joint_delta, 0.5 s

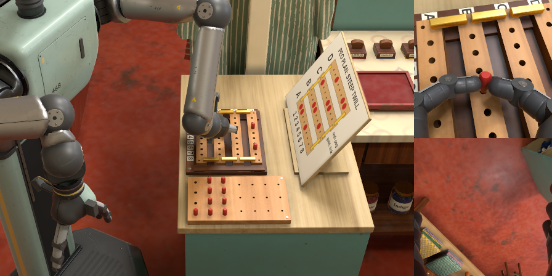R joints 158 60 -144 119 -85 30 45, 421 -383 281, 0 0 -100, 0 100 0, 126, tips 0 -75 145, 23 74 147, 0 74 147, -23 74 147. L joints 103 5 -147 103 -81 12 8, 415 321 33, -17 72 -67, 98 22 -2, 6, tips 0 14 129, 23 -94 135, 0 -9 131, -23 -96 135. Torso joints 777. Base. Camera 1007 -999 1300, -32 67 -67, 90 44 1

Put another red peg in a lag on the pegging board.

Rt500500500i500500500m500500500r500500500 L497500500498502498501494t500497499i500500500m500503499r500498498
